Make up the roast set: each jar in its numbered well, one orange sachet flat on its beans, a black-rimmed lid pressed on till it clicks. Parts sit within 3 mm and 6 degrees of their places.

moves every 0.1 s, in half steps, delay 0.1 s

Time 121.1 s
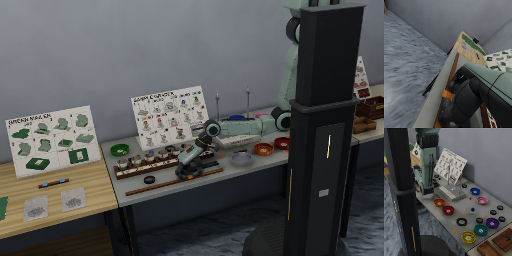C524 R480722624497600499405497470015t522532628i523581630m508553590r486549580e594664651

Rt500501501i500499501
Rt500504501i500496501
hold
Rt500504500i500495500
Ri500495500
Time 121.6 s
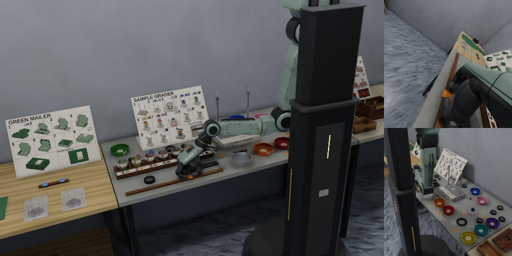C524 R479722625497600499405497470012t522534629i523578630m508553590r486549580e594664651

Rt500502500i500495500
Rt500502501i500496501
Rt500503501i500496501
Ri500496501
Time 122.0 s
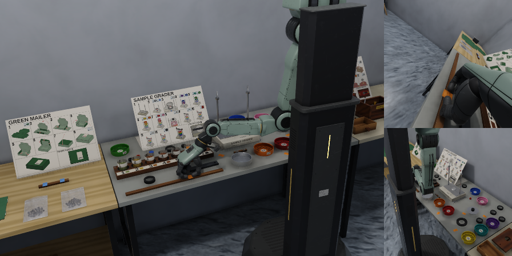C524 R479722625497600499405497470006t522537628i524572630m508553590r486549580e594664651

Rt500503500i501495500
Rt500499500i500499500
Rt500501499i500499499m500500498r500500498
Ri500499499m500500496r500500496
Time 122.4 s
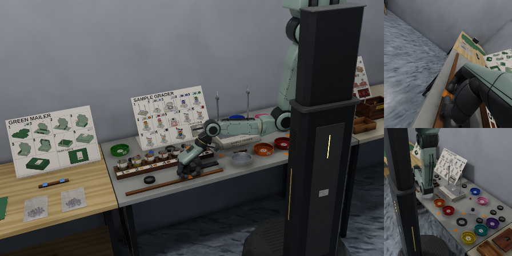C524 R479722625497600499405497470004t522538629i524570631m508553590r486549580e594664651

Rt500502500i500497500
Rm500500496r500500496
hold
hold
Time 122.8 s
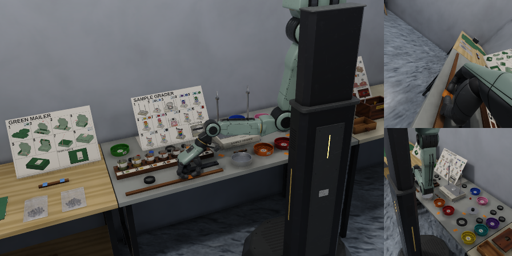C524 R479722625497600499405497470004t522538628i524570630m508553585r486549576e594664651

R503500500
R503488500i500498499r500501500
R501472502500498500500t500502499
R497458510t500501499i500499499m500500501r500500501
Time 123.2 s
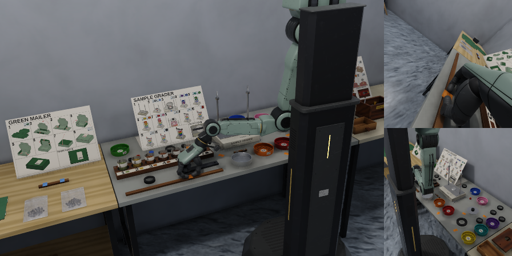C524 R480721625497600499405497470004t522538629i524569631m508553584r486549574e594664651

R489450529500498503500
R481448548498496504500m500500502r500499502
R475452568498496504500
R469456583498496504500
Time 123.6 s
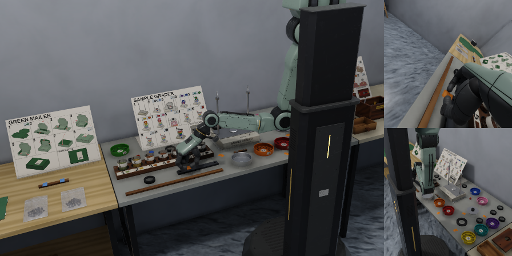C524 R477709632495600498406494467004t522538629i524569631m508552585r487549576e591664653

R467468587498494504500m500500501r500500501
R466480590499494506500
R466494593499494506500m500500501
R466500593499494506500
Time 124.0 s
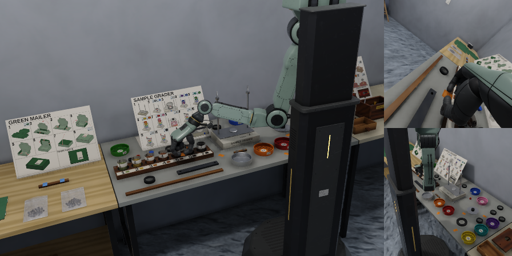C524 R470703649491600496407490464004t522538629i524569631m508552586r486548577e586662657

R469508583499496506500
R473512569498498504500
R482514552500498503500
R490512533500498503500
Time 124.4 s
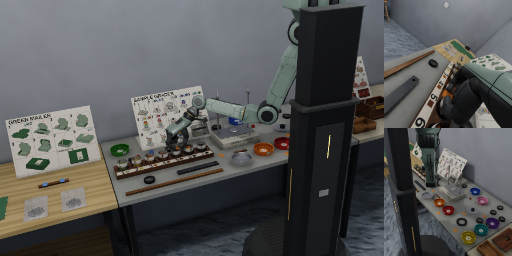C524 R463705668488599494409486461004t522538629i524569631m508552586r486549577e578659663

R495508514
hold
R500500500
hold
hold
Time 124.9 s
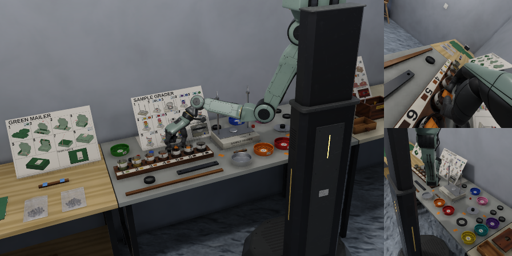C524 R461706672487599494410485460004t522538629i524569631m508552586r486549577e576659665

R502498499
hold
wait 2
Ri500501500m500500501r500500501
Rt500498500i499504500m500500502r500500502
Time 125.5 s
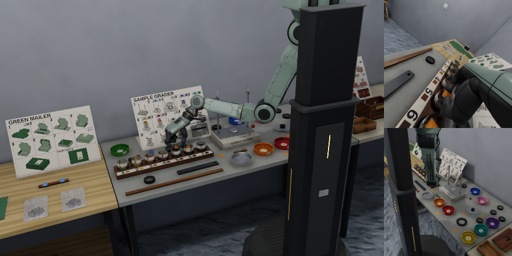C524 R462706672487599494410485460004t522538629i524569631m508552586r486549577e576659665

Rt500495502i499509500m500500503r500500502
Rt500495501i499509500r500500502
hold
Rt500498499
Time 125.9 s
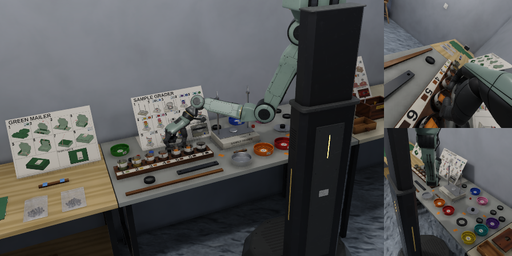C524 R462706672487599494410485460013t522534629i523579631m508552589r486548579e576659665

hold
hold
hold
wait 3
R500496500
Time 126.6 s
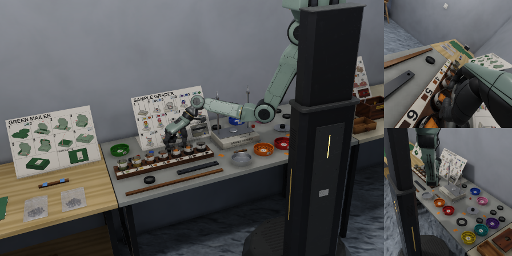C524 R462706672487599494410485460014t522532628i523580631m508552589r486548580e576659665

R500490500
R495480504
R486472511
R481472518
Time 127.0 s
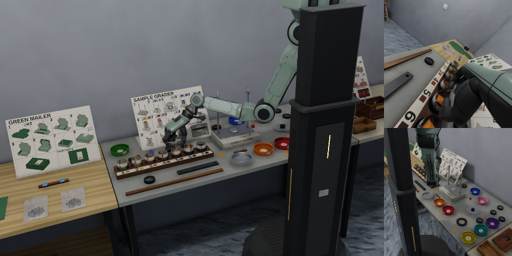C524 R461703673486599494410485460014t522532628i523580631m508552589r486548580e575658665

R478480520
R480486516
hold
hold
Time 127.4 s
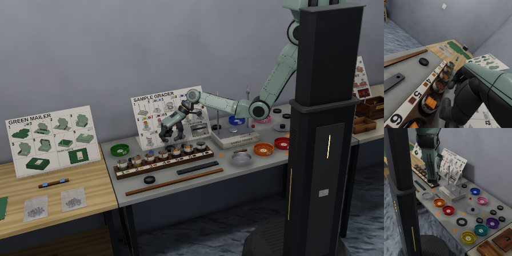C524 R456699676487599494410485460014t522532628i523580631m508552590r486548580e570656668

hold
hold
hold
Rt501497505i499505507m500500505
Rt501485516i500519517m499502524
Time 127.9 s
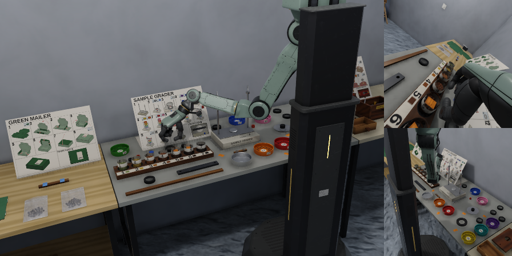C524 R456699676487599494410485460015t522532629i523580631m508552590r486548580e570656668

Rt500472520i503534518m498526549
Rt498464513i505535509m500564551
Rt499471503i506519502m501561531
Rt498484498i505507499m502537508
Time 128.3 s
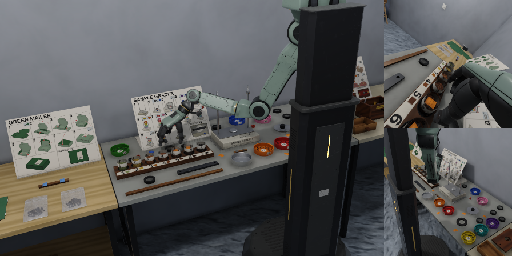C524 R456699676487599494410485460102t521493649i527622650m507607650r486548580e570656668

Rt498494498i504504499m501519500
hold
hold
hold
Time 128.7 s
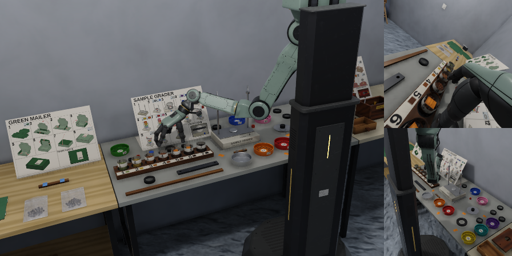C524 R456699676487599494410485460115t520488647i531624650m508625650r486548580e570656668

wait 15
R504476502502506496500t500504501i500499500m500499500
R511454501505512491500t500509501i500496500m500496500
R530444502506512488500t500512501i500494500m500492500
R552444505505508483500t500512500i500494499m500490500
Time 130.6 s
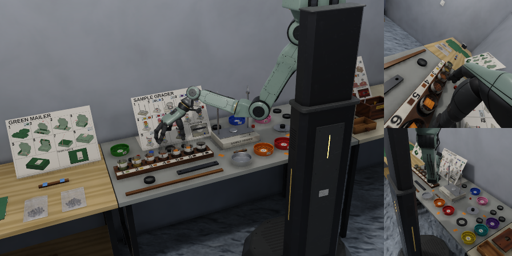C524 R458694677490599496407489464111t520492648i531619651m508624650r486548580e570656667

R574452510505502483500t500511500i500494498m500490500
R591466515505498486500t500510500i500493499m500490500
R599482516503494488500t500510500i500492500m500490500
R603492518504490489500t500511500i500490500m500489500
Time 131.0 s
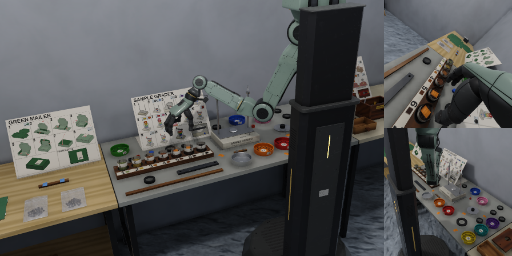C524 R474684679499600500406500466085t520507649i531611650m508611650r486548580e576658666

R604500520503488490500t500511500i500489500m500489500
R604504520501490492500t500510500i500489500m500489500
R603508521502490493500t500509500i500490500m500489500
R604512523501490494500t500508500i500490500m500489500
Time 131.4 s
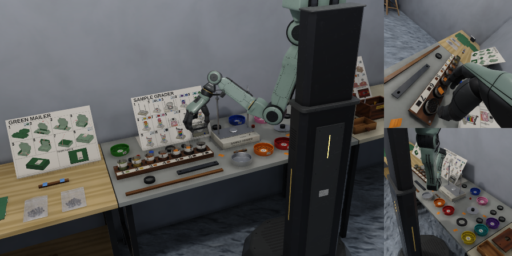C524 R497683683505600503409505460058t520520649i530597650m508597650r486548580e589662664

R604514525501494494500t500507500i500489500m500490500
R601516525501496494500t500501500i500495500m500495500
R602518527t500502500i500496500m500497500
R602520529500500497500t500502500
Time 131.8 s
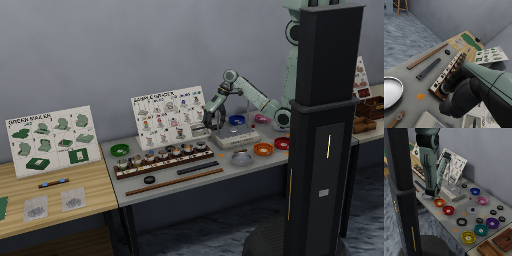C524 R519686688507600504411508456038t520528649i530585650m508585650r486548580e603665659

R600520531500504497500t501511498i500494499m500494498r500500497
R599520532500508497500t500501500i500499500m500499500r501500500
R597520533500512497500r500500501
R594522536500514497500
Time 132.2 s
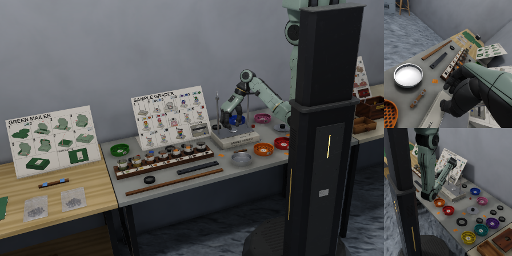C524 R544690696507600503409507459030t520533648i531582650m508581649r487548579e615665648

R588520535500516500500
R584518536500518500500
R581518535502520499500
R578518535500524500500
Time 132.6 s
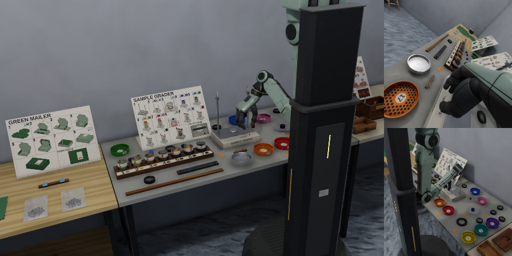C524 R562694703506600502405506470034t519530649i530583650m508583650r486549580e616665641

R577516536500524500500
R575514538500526500500
R575514538501530502500
R576514539501532502500
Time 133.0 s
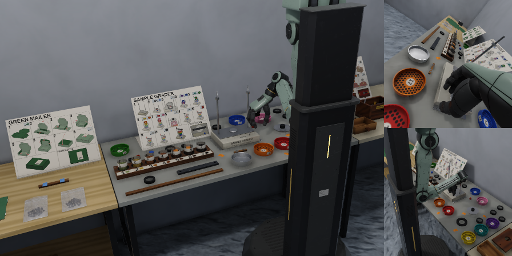C524 R579697711504600500401504489034t519530649i530583650m508583650r486549580e612664637

R576510542501534502500
R575508543500536503500
R573504542501536504500
R568500538502536503500
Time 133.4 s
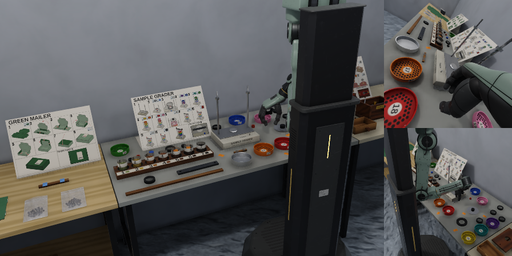C524 R595699719500600499401500515034t519530649i530583650m508583650r486549580e607665640

R564496536504536502500
R560494537502536503500
R559492540502536503500
R559490540504536502500
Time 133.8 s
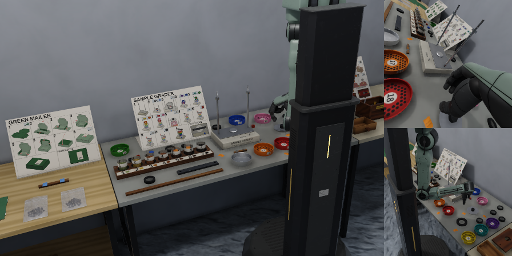C524 R609698728495600501409495541034t519530649i530583650m508583650r486549580e606665644

R558490541503538500500
R557492547503538500500
R558496554503536500500
R559506566502534499500
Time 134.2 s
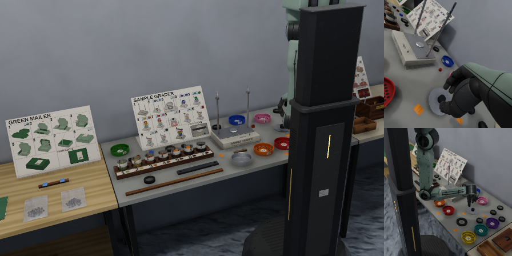C524 R622696737494600504424493565034t519530649i530583650m508583650r486549580e608665649

R562516579498532497500
R555526579496526495500
R542532574498518494500
R530530558498510494500
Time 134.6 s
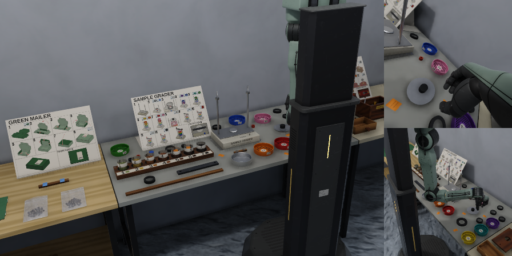C524 R635699753496600503441495581034t519530649i530583650m508583650r486549580e614665659

R519522541499506496500
R511514524
hold
hold
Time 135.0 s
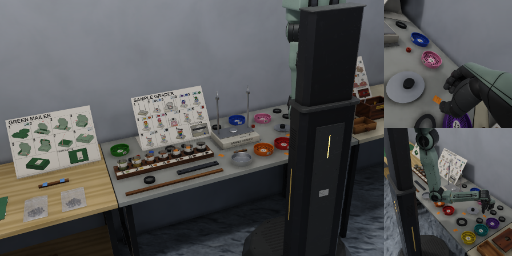C524 R640705762499600501446498584034t519530649i530583650m508583650r486549580e618664666

R500502500500500500500
R495520504t500504500i500496500m500496500
R491540507500498500500t500505500i500495500m500495500
R488548507i500495500m500495500
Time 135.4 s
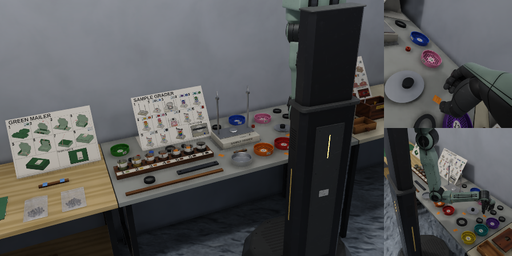C524 R639707763499600502446498584032t520530649i530582650m508582650r486549580e618664666

R489546506t500504500i500495500m500495500
R492538503t500504500i500495500m500495500
R498530501t500504500i500495500m500495500
R500520500t500504500i500495500m500495500
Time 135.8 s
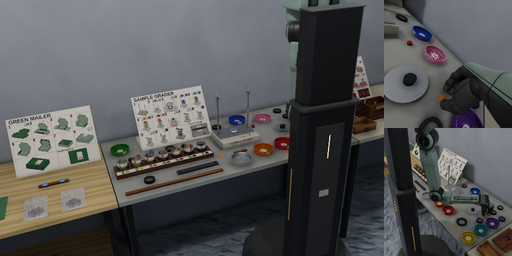C524 R637717764499600501445498583019t520536649i531575650m508575650r486549580e617665666

R500512500t500504500i500495500m500495500
R500506500t500504500i500495500m500495500
Rt499505500i500495500m500495500
Rt499506500i500494500m500495500
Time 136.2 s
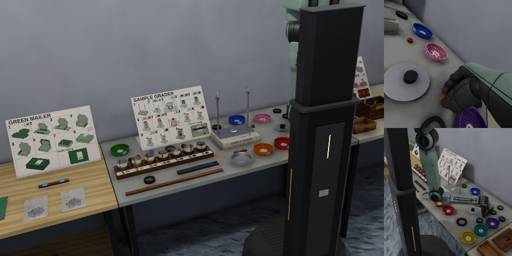C524 R637719764499600502445498583010t520540649i531569650m508568650r486549580e617664665

Rt499506500i500494500m500495500
Rt499508499
Rt499509499m500500499
Rt500506498i500499499m500498498r500500499
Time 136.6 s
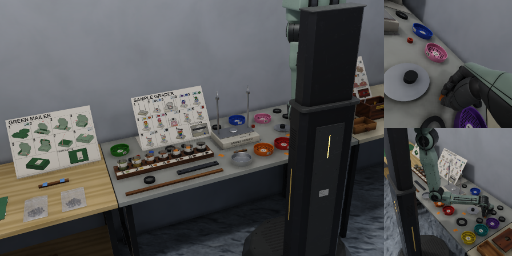C524 R637719764499600501445498584002t520542650i531562650m508564651r486549580e617665666

Rr500500498
R491508502m500497499r500500497
R482506504
R469506506
